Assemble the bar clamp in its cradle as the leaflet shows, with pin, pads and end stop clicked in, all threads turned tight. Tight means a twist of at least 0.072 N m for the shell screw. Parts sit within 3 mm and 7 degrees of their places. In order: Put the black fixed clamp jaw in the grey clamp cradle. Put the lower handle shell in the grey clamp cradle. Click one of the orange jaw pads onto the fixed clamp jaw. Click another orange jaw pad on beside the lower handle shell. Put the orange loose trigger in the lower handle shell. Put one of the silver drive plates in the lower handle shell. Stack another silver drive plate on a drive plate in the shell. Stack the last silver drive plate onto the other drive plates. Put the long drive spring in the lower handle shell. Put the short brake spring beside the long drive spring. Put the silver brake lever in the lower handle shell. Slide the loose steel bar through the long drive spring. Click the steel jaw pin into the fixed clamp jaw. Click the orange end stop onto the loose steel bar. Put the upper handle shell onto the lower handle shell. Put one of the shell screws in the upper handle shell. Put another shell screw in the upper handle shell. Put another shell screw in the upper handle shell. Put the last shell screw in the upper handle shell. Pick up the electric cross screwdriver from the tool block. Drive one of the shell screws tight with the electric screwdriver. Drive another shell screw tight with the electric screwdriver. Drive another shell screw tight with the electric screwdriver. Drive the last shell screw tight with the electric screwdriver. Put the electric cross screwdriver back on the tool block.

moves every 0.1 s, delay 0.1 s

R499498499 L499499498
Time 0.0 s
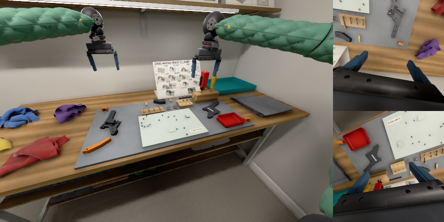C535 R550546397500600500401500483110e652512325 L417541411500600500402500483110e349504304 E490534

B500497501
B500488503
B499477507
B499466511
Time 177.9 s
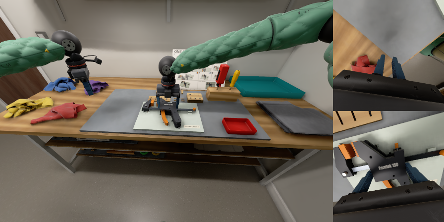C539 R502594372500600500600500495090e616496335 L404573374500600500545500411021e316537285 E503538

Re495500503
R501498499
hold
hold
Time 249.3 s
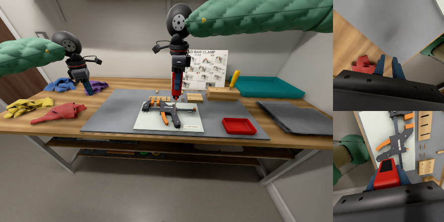C539 R511556359501600500505500600042e632493323 L404573374500600500545500411021e316537285 E503538

R500504499
R501504499
R501504499
R501505499
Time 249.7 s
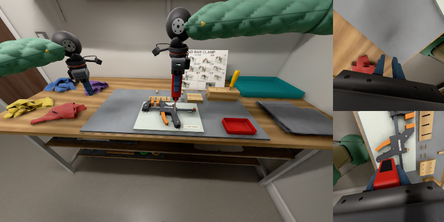C539 R511558359501600500505500600042e632494324 L404573374500600500545500411021e316537285 E503538

R501505499
hold
hold
hold
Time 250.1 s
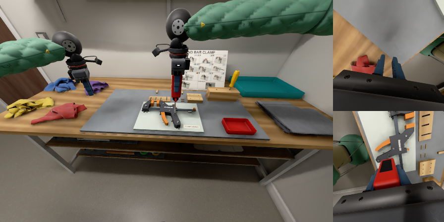C539 R511558360501600501505499600042e632494325 L404573374500600500545500411021e316537286 E503538

R501504499
hold
hold
hold
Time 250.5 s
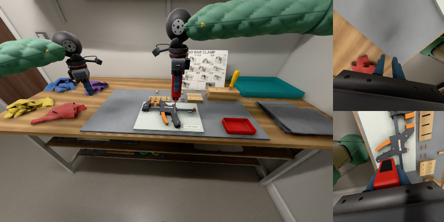C539 R511558360501600500505500600042e632494324 L404573374500600500545500411021e316537286 E503538

hold
hold
R501504499
hold
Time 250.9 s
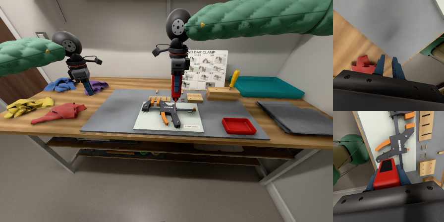C539 R511558360501600500505500600042e632494324 L404573374500600500545500411021e316537286 E503538

hold
hold
R501504498
hold
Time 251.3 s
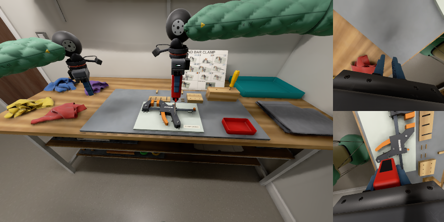C539 R511559360501600500505500600042e632495325 L404573374500600500545500411021e316537286 E503538

R501504499
R501504499
hold
hold
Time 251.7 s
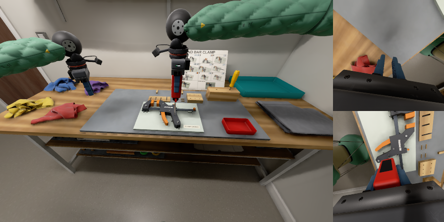C539 R511559360501600500505499600042e632495325 L404573374500600500545500411021e316537286 E503538

R501504499
hold
R501505499
hold
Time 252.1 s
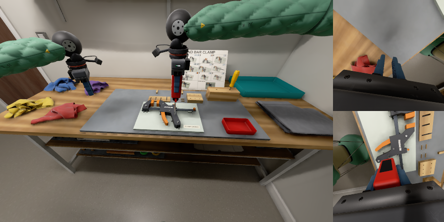C539 R511559360501600500505500600042e632495325 L404573374500600500545500411021e316537286 E503538

R501504499
hold
hold
R501504498
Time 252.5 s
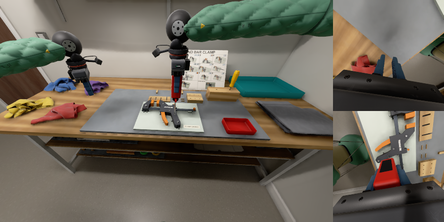C539 R511559360501600500505500600042e632495325 L404573374500600500545500411021e316537286 E503538

hold
hold
R501504499
hold
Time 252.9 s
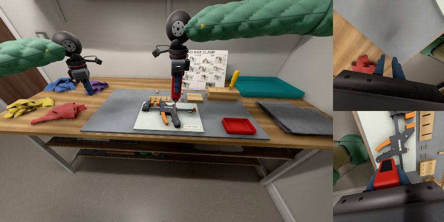C539 R511559360501600501505499600042e632495325 L404573374500600500545500411021e316537286 E503538

hold
hold
R501504499
hold
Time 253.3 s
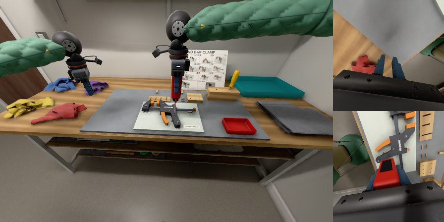C539 R511559360501600500505499600042e632495325 L404573374500600500545500411021e316537286 E503538

R501504499
hold
hold
hold
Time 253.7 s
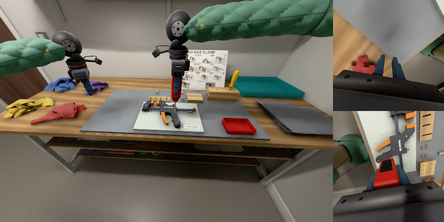C539 R511559360501600500504500600042e632495325 L404573374500600500545500411021e316537286 E503538

hold
hold
R501505498
hold
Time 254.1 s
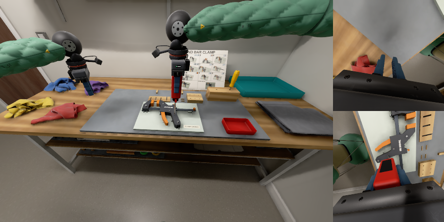C539 R511559360501600500503500600042e632495325 L404573374500600500545500411021e316537286 E503538

R501504499
hold
R501504499
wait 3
R501502499
R501500499
R501499499
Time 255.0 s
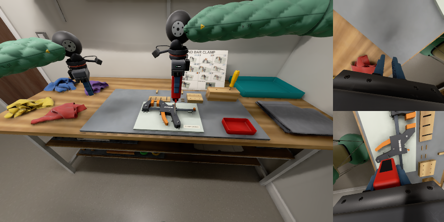C539 R511559360501600500504500600042e632495325 L404573374500600500545500411021e316537286 E503538

R501498498
hold
R501498498500500500500
R501498499500494500500
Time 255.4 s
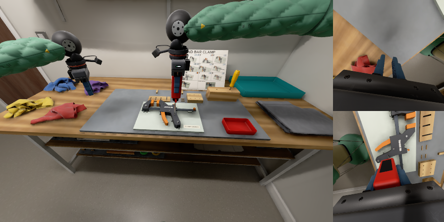C539 R511559359501600500504500600042e632495324 L404573374500600500545500411021e316537285 E503538

R501498499500490500500
R501498499499492500500
hold
hold
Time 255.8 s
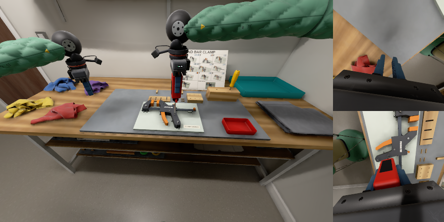C539 R511559359501600500494500600042e632497325 L404573374500600500545500411021e316537285 E503538

R501497498
R501494498
R501490498
R501488498
R501488498
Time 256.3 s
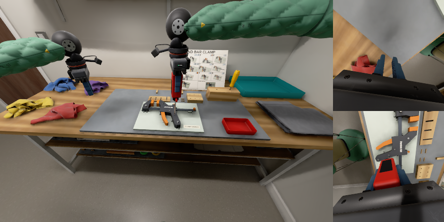C539 R511558359501600500494500600042e632496325 L404573374500600500545500411021e316537285 E503538

R502487493501502500500
R504486485501503500500
R507491472500506501500e507494491
R509500465500508501500e510496490
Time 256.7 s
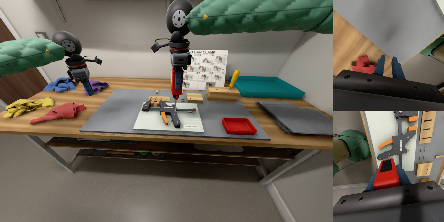C539 R512553356501600500496500600042e633494323 L404573374500600500545500411021e316537285 E503538

R508506469500507500500e507499494
R505507481e502502500
R502504492499502500500e499503502
hold
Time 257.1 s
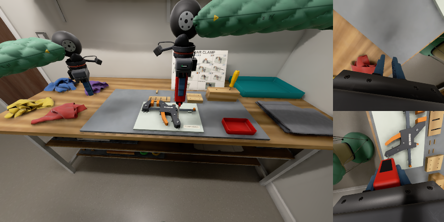C539 R514555346501600500504500600042e637492319 L404573374500600500545500411021e316537286 E503539

hold
R501497498
hold
hold
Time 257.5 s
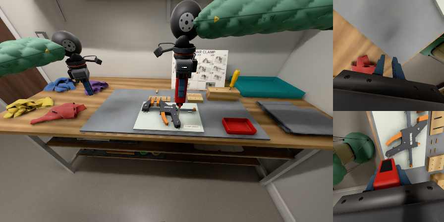C539 R514556345501600500505500600042e637492319 L404573374500600500545500411021e316537285 E503538

hold
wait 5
R501500499
R501503499501500500500
R501505499
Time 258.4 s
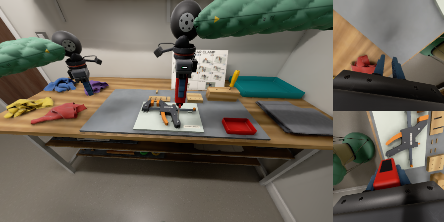C539 R514556345501600500505500600042e637492319 L404573374500600500545500411021e316537285 E503538

R501504498
R501504499
R501504499
R501505499
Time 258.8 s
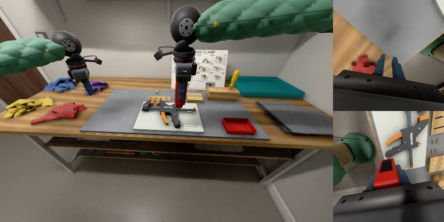C539 R514558345501600501505499600042e637493319 L404573374500600500545500411021e316537285 E503538

hold
hold
hold
R501504499
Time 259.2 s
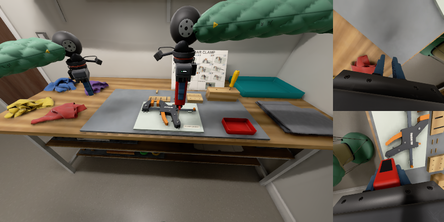C539 R514558345501600501505499600042e637493320 L404573374500600500545500411021e316537286 E503538

hold
hold
hold
hold
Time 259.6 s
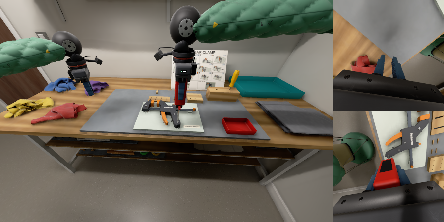C539 R514558345501600501505499600042e637493320 L404573374500600500545500411021e316537286 E503538

hold
R502504499
hold
hold
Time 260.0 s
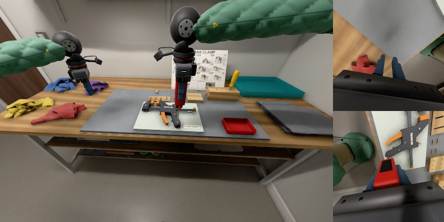C539 R514558345501600501505499600042e637493320 L404573374500600500545500411021e316537286 E503538

R501504499
hold
R501504499
hold
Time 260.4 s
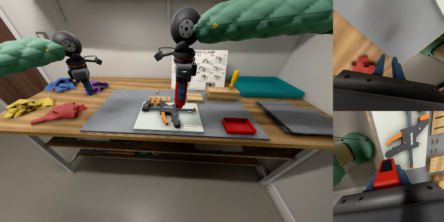C539 R514559345501600500505499600042e637494320 L404573374500600500545500411021e316537286 E503538

hold
R501504499
hold
R501504499
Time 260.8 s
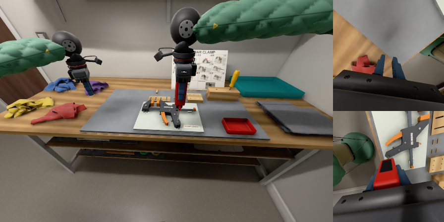C539 R514559345501600500505500600042e637494320 L404573374500600500545500411021e316537286 E503538

hold
R501504499
hold
R501504499
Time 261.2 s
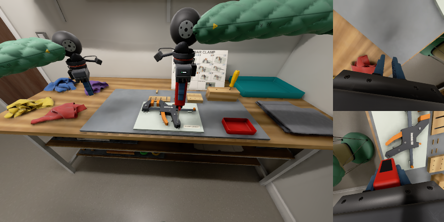C539 R514559345501600500505500600042e637494320 L404573374500600500545500411021e316537286 E503538

hold
hold
R501504499
R501504498500500500500
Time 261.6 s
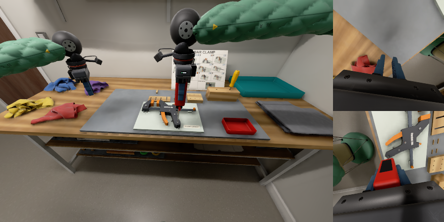C539 R514559345501600500505500600042e637494320 L404573374500600500545500411021e316537286 E503538

hold
hold
R502504499
hold
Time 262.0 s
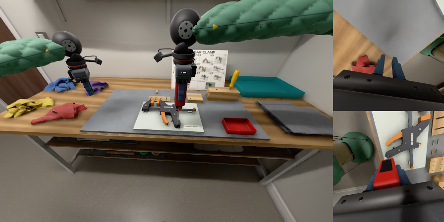C539 R514559345501600501504499600042e637494320 L404573374500600500545500411021e316537286 E503538

hold
hold
hold
hold
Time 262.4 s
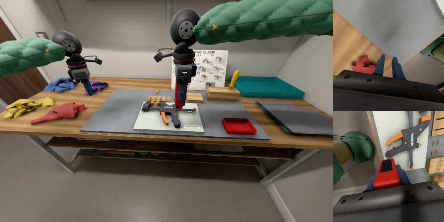C539 R514559345501600500503500600042e637494320 L404573374500600500545500411021e316537286 E503538

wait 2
R501503499
R501501499
R501500499
R501499499
R501498498
hold
R501498498500499500500
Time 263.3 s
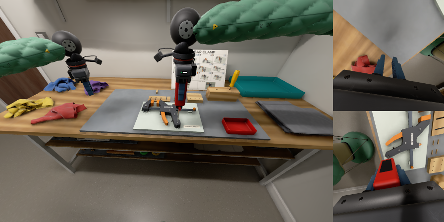C539 R514559345501600500504500600042e637494320 L404573374500600500545500411021e316537285 E503538

R501498499500493500500
R501498499500490500500
R501498499500493500500
hold
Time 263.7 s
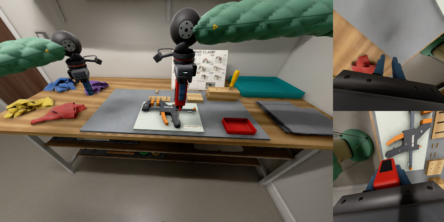C539 R514559345501600501495499600042e637495321 L404573374500600500545500411021e316537285 E503538

hold
R501494499
R501490499
R501488499
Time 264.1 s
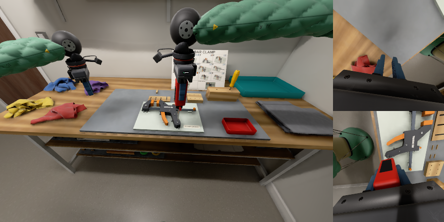C539 R514559345501600501494499600042e637495321 L404573374500600500545500411021e316537285 E503538

R502488499
R506485503
R512483510
R524486521500501500500e513506494
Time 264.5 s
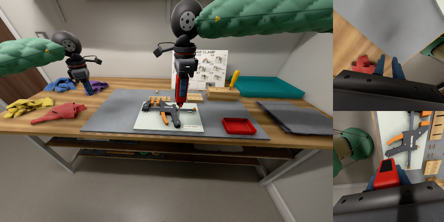C539 R515554346501600501494499600042e638494319 L404573374500600500545500411021e316537285 E503538

R534492532500502500500e518511492
R540496538500502500500e520515492
R541496540500502500500e518517493
R541496539500502500500e516515494
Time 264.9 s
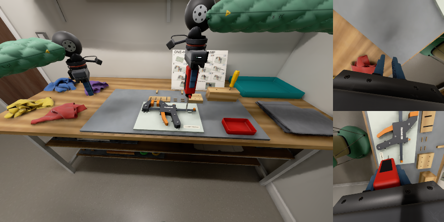C539 R527551358501600500496500600042e646498315 L404573374500600500545500411021e316537285 E503538

R542496539e514514494
R541495539501502500500e511512496
R542495540e510513497
R542496540501502499500e507512500
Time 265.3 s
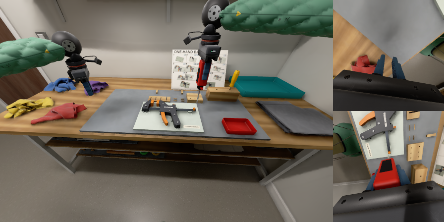C539 R544550374501600500498500600042e653503311 L404573374500600500545500411021e316537285 E503539

R542497539500502499500e505511501
R541495540500502500500e503509502
R542495540501502500500e501509504
R541495539501502500500e499507505
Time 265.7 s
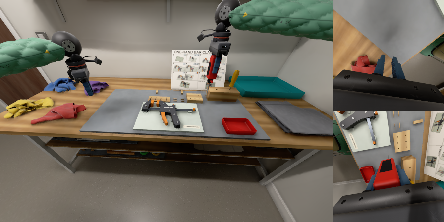C539 R561549391501600500501500600042e656507309 L404573374500600500545500411021e316537285 E503538

R541496539
R538496537501502500500
R534497532
R526499524
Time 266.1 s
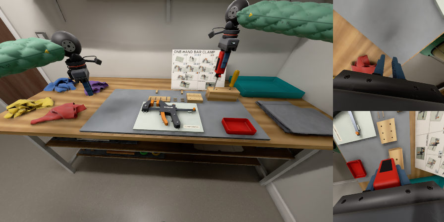C539 R577548407500600500504500600042e657510310 L403573374500600500545500411021e316537285 E503538

R515501514500501499500
R507501505
R502499501
hold
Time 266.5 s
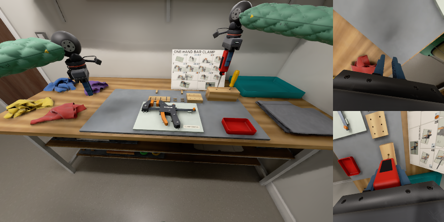C539 R584549414501600500505500600042e656511311 L403573374500600500545500411021e315537284 E503538

hold
hold
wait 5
R501502498
R501507498500500501500
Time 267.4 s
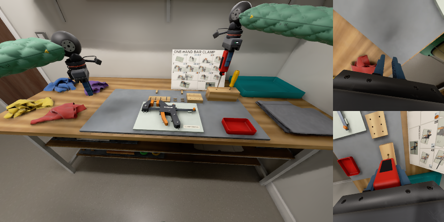C539 R584549414501600500505500600042e656511311 L403573374500600500545500411021e316537285 E503538

R501511499e498505505
R501513499e497505506
R501518498e498508506
R501524498e499511506
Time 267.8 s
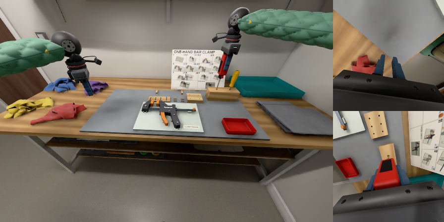C539 R584555414501600500505500600042e657513311 L403573374500600500545500411021e316537285 E503538

R501525499
R501523499
R501518499
R501510498
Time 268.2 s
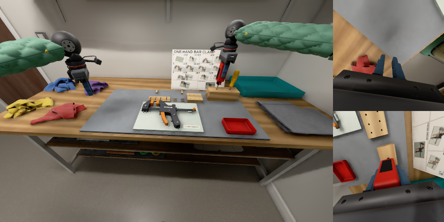C539 R584566414501600500505500600042e658517311 L403573374500600500545500411021e316537285 E503538

R501503498
hold
hold
hold
R501500499500500500520
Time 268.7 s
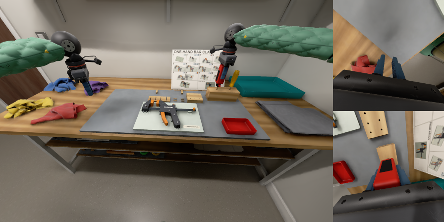C539 R584568414501600500505500600042e659518311 L403573374500600500545500411021e316537285 E503538

hold
hold
hold
R501495499 L506499499500500500479
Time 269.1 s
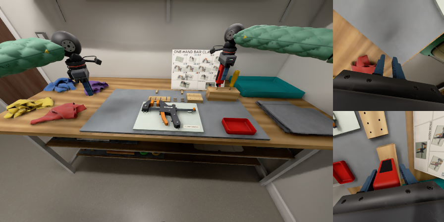C539 R584568414501600500505500600062e659518312 L403573374500600500545500411021e316537285 E503538

R501487499 L514501499
R501477499 L528504500
R501468499 L542508502
R500460499 L554510503e523487542
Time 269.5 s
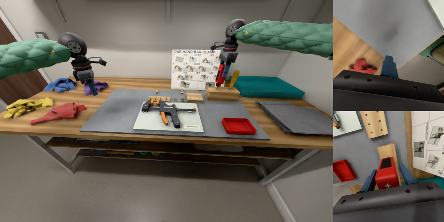C539 R584562414501600500505500600062e659517312 L411575374500600500545500411000e317536288 E503538

R500458499 L559512503
R500458493e491483502 L562512502
R500463484e496485497 L563513502
R500470472e504490490 L562511502
